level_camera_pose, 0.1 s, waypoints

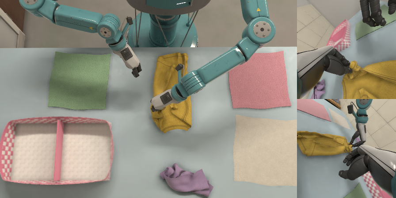R -67 1149 411, 0 100 0, 57 0 -82, 28, tips 15 25 124, 21 69 125, 4 68 125. L 39 1180 257, -6 100 -3, 89 6 44, 0, tips 15 -39 126, 22 -51 126, 5 -49 125. Base. Camera 2042, 0 97 23, 100 0 0
R483787353500600500557500418028t500500500i500500500m500500500 L510795314494600497589506544000t500500500i500500500m500500500 B500500500

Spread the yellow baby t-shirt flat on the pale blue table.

R484787353500600500557500418029t500499500m500501501 L515797314482598492590519540000t504464483i496524488m500510494
